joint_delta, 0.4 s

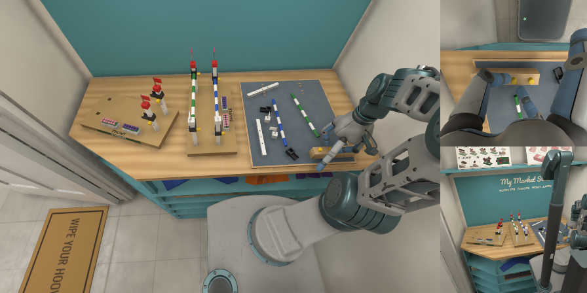R joints 75 -51 -6 136 0 50 -69, 333 -263 76, 0 0 -100, 70 71 0, 21, tips 0 -20 158, 123 0 138, 0 20 157, -124 0 138. Torso joints 577. Base. Camera 7 159 673, 50 -3 -87, -5 -100 0

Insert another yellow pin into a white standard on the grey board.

R499502516512500472500501t500499500i501500500m500501500r499500500 B500500500
